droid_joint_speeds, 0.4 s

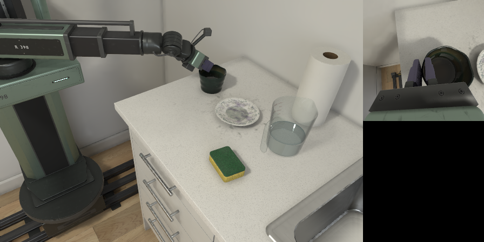R joints -54 86 104 28 -46 133, 420 615 72, 13 76 -64, 99 -6 13, 11. Torso joints 628. Base. Camera 1183 -9 650, -63 42 -66, 55 83 0

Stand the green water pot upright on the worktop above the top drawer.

[0.00, -0.001, -0.001, 0.00, 0.00, 0.00, 0.51, 0.000, 0.000, 0.000, 0.000]
